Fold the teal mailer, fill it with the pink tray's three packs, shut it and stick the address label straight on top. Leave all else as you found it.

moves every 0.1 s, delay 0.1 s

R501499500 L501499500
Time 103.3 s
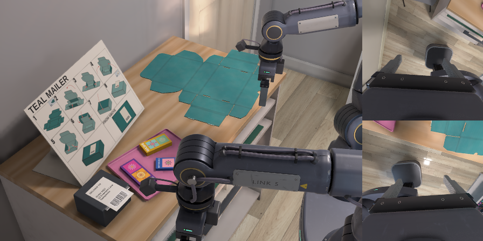C540 R560706528500600500524500597110e635627517 L502689381500600500524500597110e579627368

R501496500 L501496500
R501490499e500491500 L501490500e500491500
R501482499e500482500 L502482499e500482500
R501479500e500477500 L502479499e500477500
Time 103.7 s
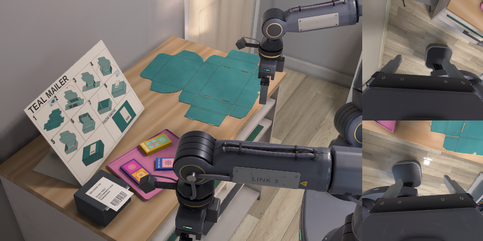C540 R560703528500600500524500597110e635626517 L502686381500600500524500597110e579626368

R501482500e499480500 L501482500e500480500
R501490500e499488500 L501490500e499489500
hold
hold
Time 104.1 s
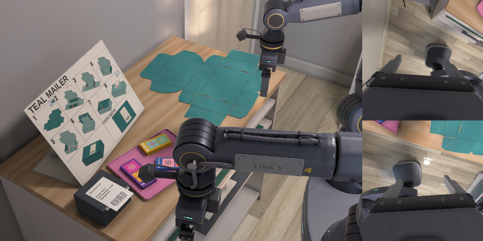C540 R560697528500600500524500597110e635618517 L502680381500600500524500597110e579618368

hold
hold
hold
B500497498
B501488493
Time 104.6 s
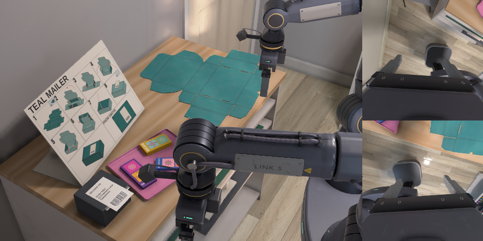C540 R560697528500600500524500597110e635618517 L502680381500600500524500597110e579618368

B503477487
R502501503 B504466482
B505457476
B506448471
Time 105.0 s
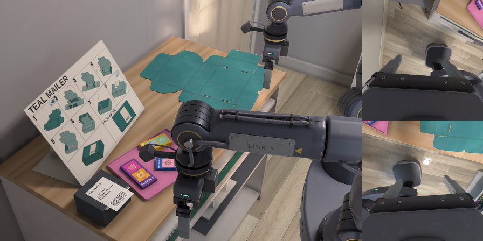C540 R565697541500600500528500596110e639618525 L501680396500600500528500596110e578618378

B506441467
B506436465
B506433462
B507432461
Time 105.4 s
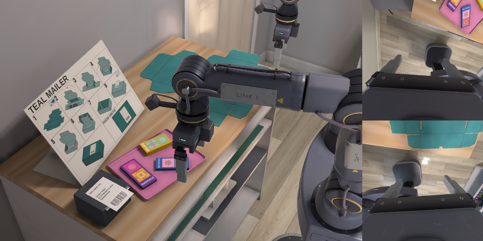C540 R580697571500600500537500593110e651618547 L502680434500600500537500593110e577618406

B507433462
B506434464
B506436465
B506442467
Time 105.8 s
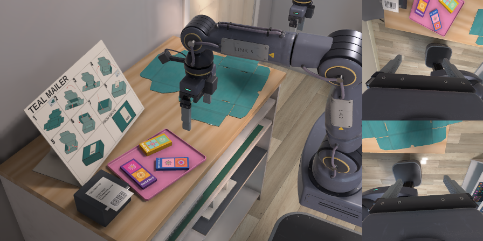C540 R600697603500600500547500588110e668618572 L507680476500600500547500588110e578618440

B505451472
B504461478
B504470483
B503480488
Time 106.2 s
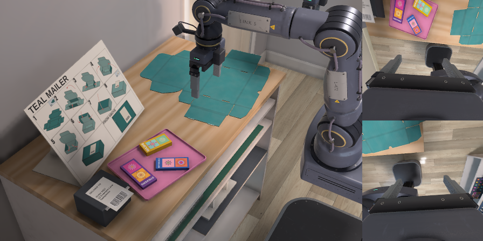C540 R616697625500600500554500584110e682618589 L514680504500600500554500584110e582618465

hold
hold
hold
hold
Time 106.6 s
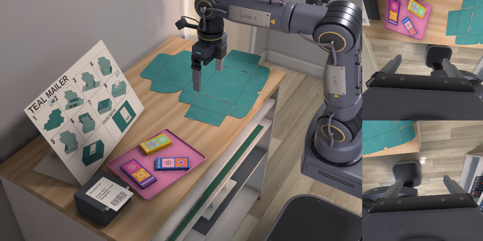C540 R619697628500600500555500583110e686618593 L515680509500600500555500583110e583618471

hold
hold
hold
hold
R479511506500499501500 L499515521501499500500
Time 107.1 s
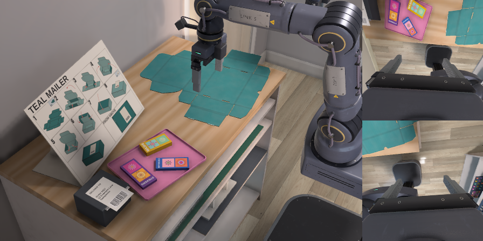C540 R619697628500600500555500583110e686618593 L515680509500600500555500583110e583618471

R457523513500498501500 L497531543501498500500
R445529517500497501500 L495541556501497500500
R446528517500497502500 L496540555501497501500
R448527516500497502500 L497538553502497501500
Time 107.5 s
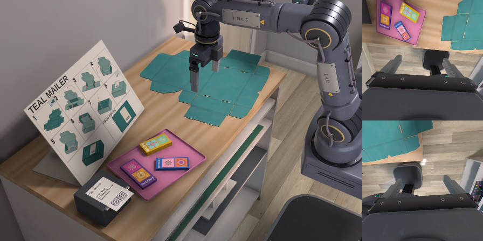C540 R604705632499600500553501585110e669617599 L513691524500600501553499585110e576619478

R448527516500497502500 L497537553502497501500
R446528516500498502500 L496539554502497501500
R446528516500498502500 L496539553502498501500
R446528516500497502500 L496539553502498501500
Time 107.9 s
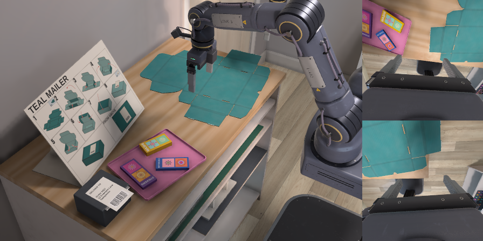C540 R582717639498600499550502587110e646623607 L511707546499600502549498587110e566624493

R447527516500497503500 L496537552502497501500
R447527516500497503500 L497537553502497501500
R447527516500497502500 L497538553502497501500
R447528517500497502500 L496539553502497501500
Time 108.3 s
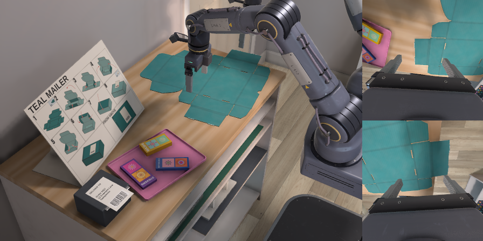C540 R559729646495600498546504589110e625636614 L509724569498600504546497589110e558634512

R450529515500498502500 L496539549502497501500
R461539512500499502500 L498547538
R476546507 L499551525
R490532503501499501500 L499535510
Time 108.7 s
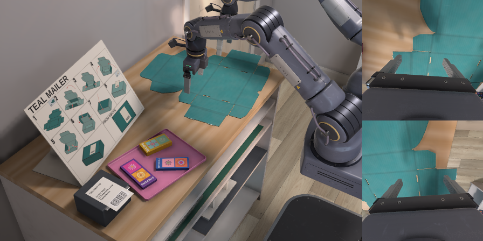C540 R539743652494600497543505590110e607656619 L508742589498600506542496590110e553650529

R497510500 L500511502
R500498499
L500499499501500500500
hold
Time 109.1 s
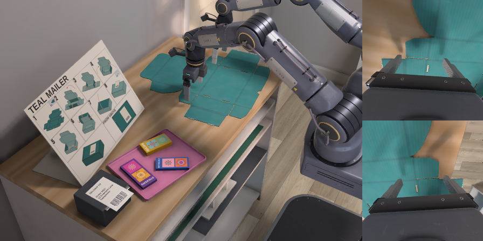C540 R536751653493600497542505591110e604662620 L507751592497600506542495590110e551655533

hold
hold
L502498498
R502498499
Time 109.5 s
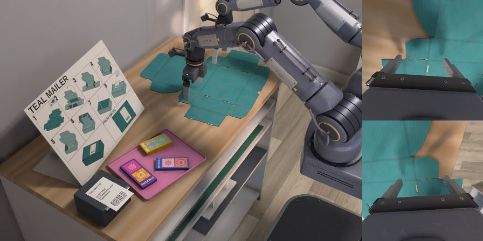C540 R536751653493600498542505591110e604662620 L507751592498600507542495590110e551656533

hold
hold
hold
R501509499 L501510499
R501519499 L501519499
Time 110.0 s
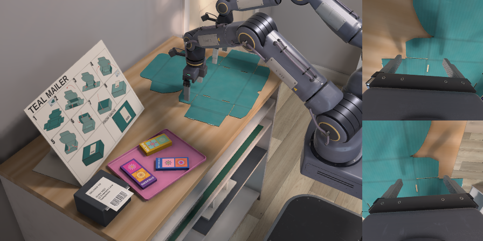C540 R536751653493600498542505591110e604662620 L507751592497600507542495590110e551655532

R501518498 L502517499
R503508497 L504508500
R515501492500503500500 L512502500500502500500
R527499488500506500500 L519500500500505500500
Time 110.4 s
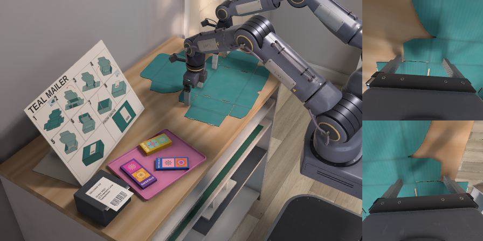C540 R537757652493600497542505591110e603664620 L508757592498600507542495590110e550658534

R533499488500507500500 L522499499500507500500
R533499489500506500500 L521498498500507500500
R532499490500506500500 L519499498500506500500
R530499490500506500500 L518499498500506500500
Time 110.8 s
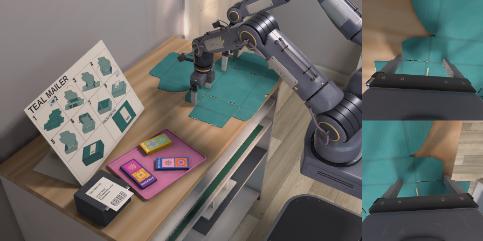C540 R548757648493600498550505587110e610654620 L516757592498600507550495587110e552654533

R519499494500504500500 L512499499
R507499498
hold
hold
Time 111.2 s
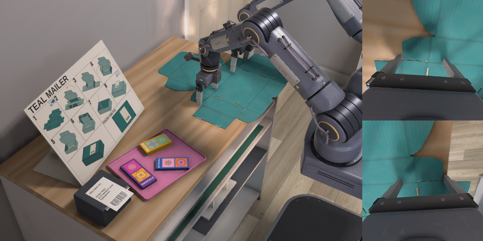C540 R557757646493600499554505584110e614648619 L521757592498600507554495584110e554652533

R502488501500501500500 L500488499
R503479499 L503479497501501500500
R501481484504500504500 L521482487501500502500
R499492465508500507500 L541493476501499504500
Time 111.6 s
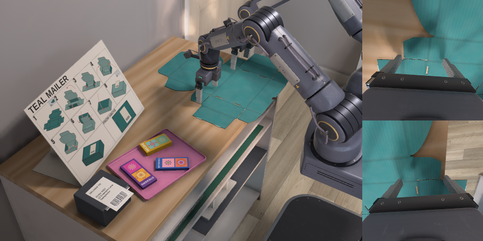C540 R557753646493600499555505583110e616646618 L521753592499600507555495583110e555649532

R498497454510500509500 L552498471502498505500
R498499456510500509500 L554499470502498505500
R499508473506500505500 L553500471502498504500
R500517489503501501500 L554500471501498504500
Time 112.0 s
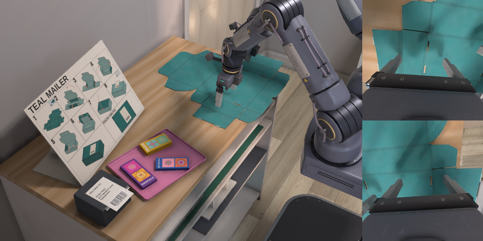C540 R556751630481598511555501584110e617636605 L540751581492599510553496585110e567635527

R501522499502500499500 L554501471501498504500
R501519500503500499500 L553500471501498504500
R501513500502500499500 L553500470501498504500
L549504473501499504500
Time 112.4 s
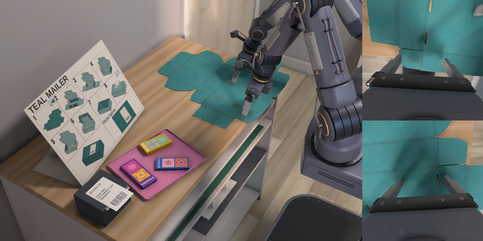C540 R556757628479597515555499584109e612638602 L563751569485598512551497586110e585626526

L533519482501499503500
L514532494501499502500
L494525505
L483508512
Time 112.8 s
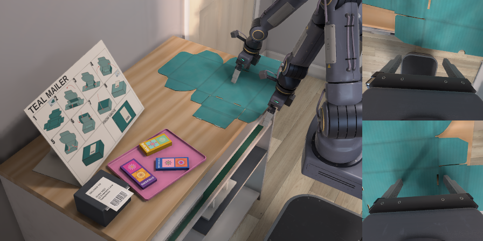C540 R556757628479597514555500584109e612638603 L577759562480597513549498587110e603627535

L483489511
L488478507500500500500
L487472509
L483471513
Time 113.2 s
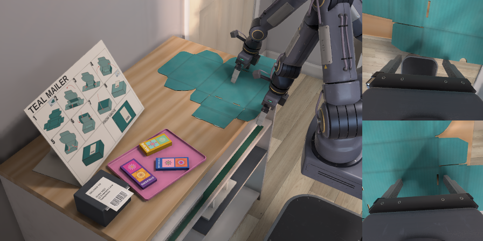C540 R556757628479597514555500583110e612638602 L572757565480597513550499587110e598627534

L476474519
R504513498502499496500 L470479523
R505513498 L466491526
L465502524
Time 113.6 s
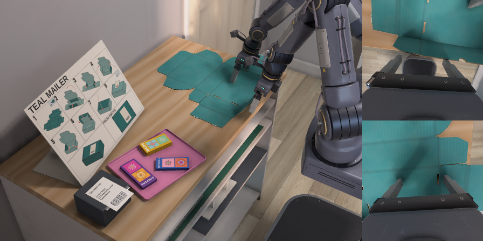C540 R555757628478596515556500583109e612638602 L564747571481597514551498586110e591623524

L470511520
L478511512
L496497490498499498500
L512482466496499495500
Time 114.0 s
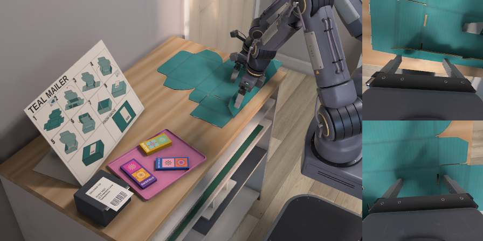C540 R555757628478596515556500583109e612638602 L553749578481597513550498586110e583628529

L514486447
L508499441
L494506443499499499500
L481506453499500499500
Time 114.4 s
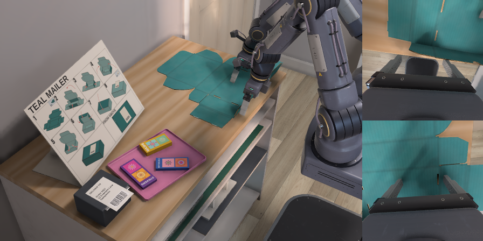C540 R555757628478596515556500583109e612638602 L557746560485598510550498587110e583622516

L469504480498504499500
L465501507497507498500
L471499529497505498500
L482499539
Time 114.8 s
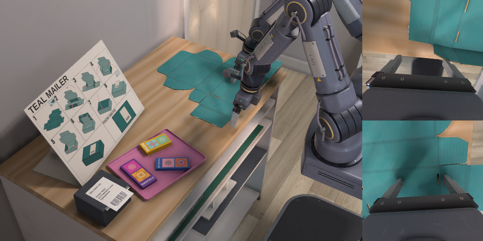C540 R555757628478596515556500583109e612638602 L546747551488599509554499584110e574623509

L501500540e498510524
L517499537e507506522
L528500526
L529500519500500500460
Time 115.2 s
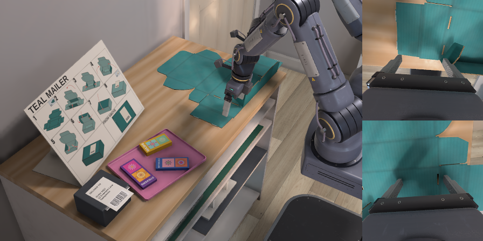C540 R555757628479597515556500583109e612638602 L543747565489599507555500584110e571627517

L498499500499500498460
L463499488498500496460
L443503483497500496500
L441507487496500497460
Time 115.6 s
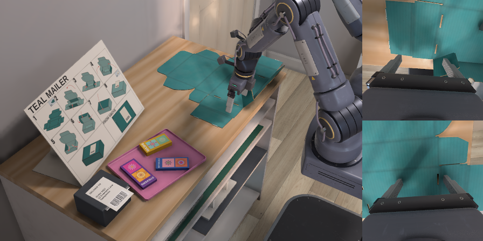C540 R555757628478596515556500583109e612638602 L543747567491599506555500583103e569629518

L443510500495500498471
L443511512495500499500
L444512519495500499500
L446511518495499499500
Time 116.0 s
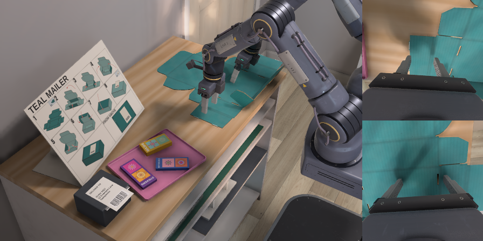C540 R555757628478597515556500583109e612638602 L518751567495600499555503583059e556640520

L466507512
L488502505499500501500
hold
hold
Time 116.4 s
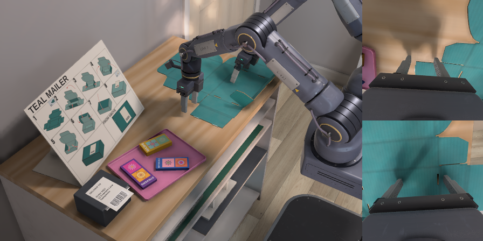C540 R555757628479597515556500583109e612638602 L503754571497600494555507583059e549652526

hold
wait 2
L500499501
hold
hold
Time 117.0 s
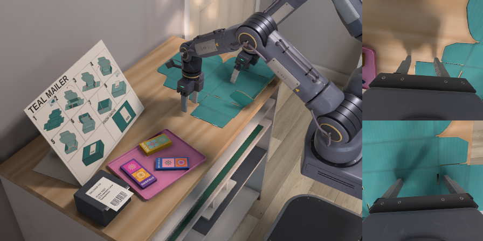C540 R555757628478597515556500583109e612638602 L503754572496600494555507583059e549652527

hold
L499507505500501500500
L498513511
L502511514500501500500
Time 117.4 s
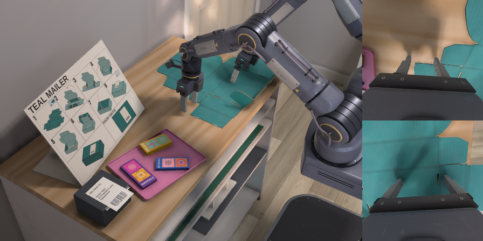C540 R555757628478597515556500583109e612638602 L503756573496600494556507583059e549653527

L506502513
L507495510
L505490506
L507481509
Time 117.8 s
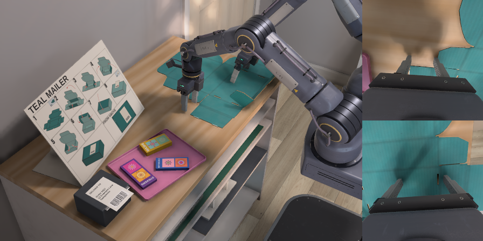C540 R555757628479597515556500583109e612638602 L503756576496600493556508583058e549656531

L509474512
L513472518
L515474521
L515474521
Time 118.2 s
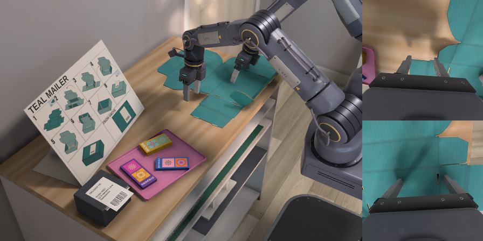C540 R555757628478597515556500583109e612638602 L506746580495600493556508583058e552652530

L512476518
L505494517502500495500
L500517517504500491500
L500537513506500491500
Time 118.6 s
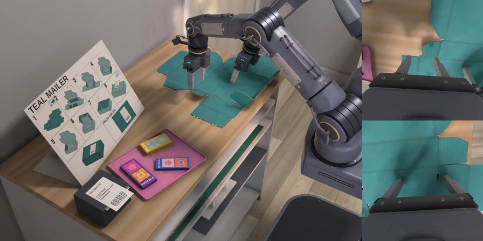C540 R555757628478596515556500583109e612638602 L509741588501600495556503582059e554651533

L503541510507500494500
L507527509505500497500
L509508511
L511491514
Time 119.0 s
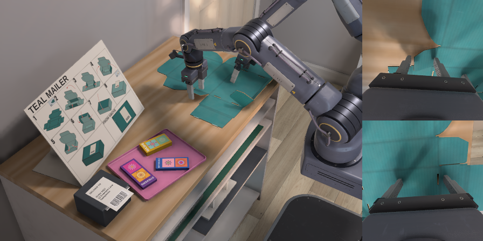C540 R555757628479597515556500583109e612638602 L511754593508600503556493582059e548661534

L510482515499500500460
L510480517496500500460
L508484517492500500460
L505489512
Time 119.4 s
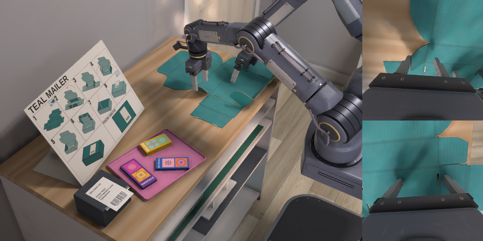C540 R555757628478597515556500583109e612638602 L514747598508600498556497583056e552662538

L504494506497500499460
L501497501499500500466
hold
hold
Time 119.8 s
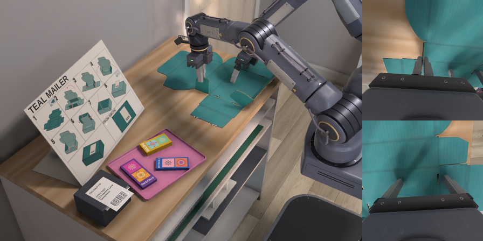C540 R555757628478597515556500583109e612638602 L515745601508599494556501583002e554666543

hold
hold
L500500500501500500500
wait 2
L505496498501500502507
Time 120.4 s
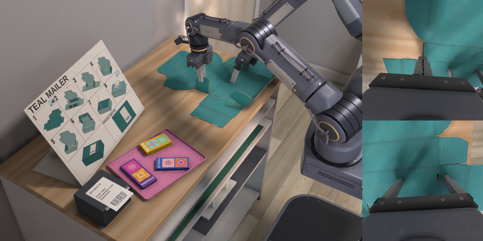C540 R555757628478597515556500583109e612638602 L515745601509599494556500583002e554665543

L509493495503500504500
L516490490504500505500
L522489486504501504500
L528491483503501504500
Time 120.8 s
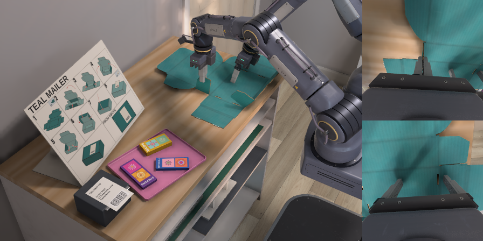C540 R556757628479597514555500584110e613638602 L517744599501600499555501583002e556656539

L530496483503501503507
L532503482502502502500
L530512483501502500500
L528520485
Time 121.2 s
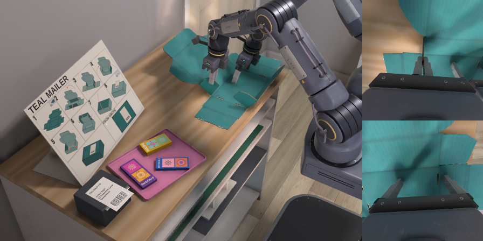C540 R556757627479597513553500585110e613638603 L526742593491599505555501583004e563642532

L524527487
L515531492500501499500
L506533498503501502507
L500534502504501505500
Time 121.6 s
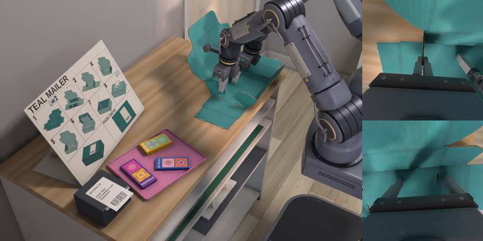C540 R556757627479597514553500585110e613638603 L534748588489599506555501583004e566639532

L498532503504502505500
L498523502503501503500
hold
hold
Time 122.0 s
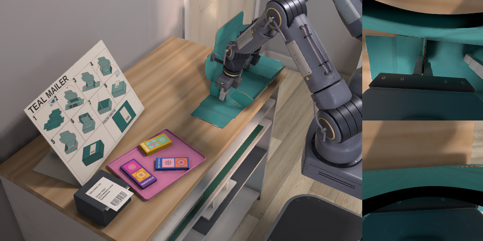C540 R556757627479597514555500583110e612638602 L535757588482598512556500583003e569641536

hold
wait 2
R511494505500501498500 L499511501500501499490
R520478511498502499500 L500513500
R526476524496501502500 L501514499500500500500
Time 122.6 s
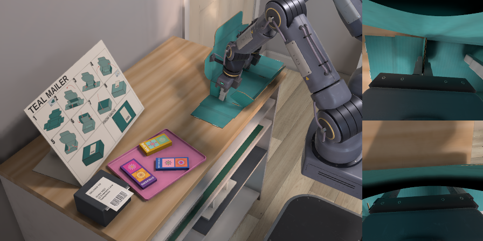C540 R558756628480597513556500583110e614637603 L535757588483598512556500583003e568641535

R531487534494500502500
R534497541493500503500
R533499542493500503500
R530499544493500504500
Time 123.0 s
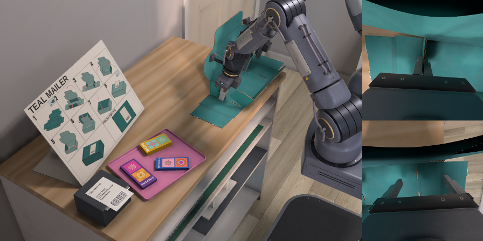C540 R569750641477597506556509582110e630634616 L535757588482598512556500583002e568641535

R526500545493500504500
R518502547494500505500
R508504549494500505500
R488503543494500503500
